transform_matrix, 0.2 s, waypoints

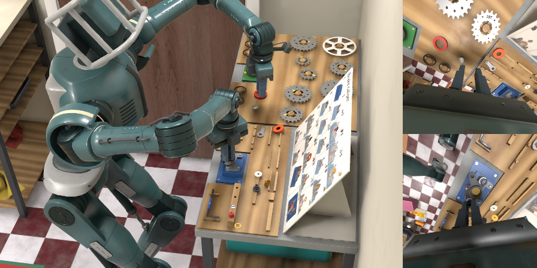R 400 -33 79, 0 0 -100, 75 66 0, 8. L 466 242 112, -1 -1 -100, 33 -94 0, 24. Base. Camera 630 -1411 1428, -16 73 -67, 98 17 -5
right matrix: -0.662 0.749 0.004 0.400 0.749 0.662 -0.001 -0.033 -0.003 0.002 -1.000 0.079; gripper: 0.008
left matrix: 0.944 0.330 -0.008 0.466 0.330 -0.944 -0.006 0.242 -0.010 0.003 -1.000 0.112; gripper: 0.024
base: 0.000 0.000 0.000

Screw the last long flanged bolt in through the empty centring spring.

right matrix: -0.426 0.905 0.003 0.400 0.905 0.426 -0.002 -0.034 -0.003 0.002 -1.000 0.078; gripper: 0.023
left matrix: 0.944 0.330 -0.009 0.466 0.330 -0.944 -0.006 0.242 -0.010 0.003 -1.000 0.112
